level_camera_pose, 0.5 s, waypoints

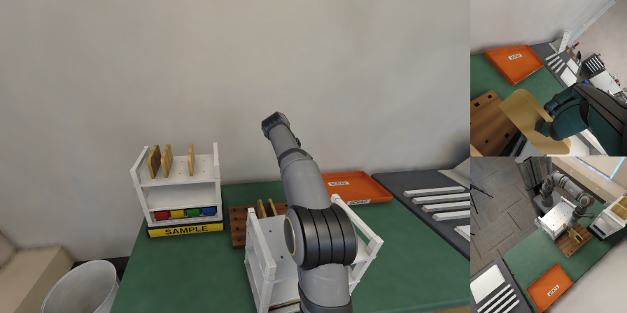R 215 390 530, 0 100 0, 99 0 17, 8, tips 13 27 104, 18 48 105, 3 48 105. Base. Camera 1438, 0 52 86, 100 0 0
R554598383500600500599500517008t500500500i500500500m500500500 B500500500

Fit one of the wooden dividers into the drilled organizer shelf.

R559593350500600500598500521000t499507498i500496499m500496498
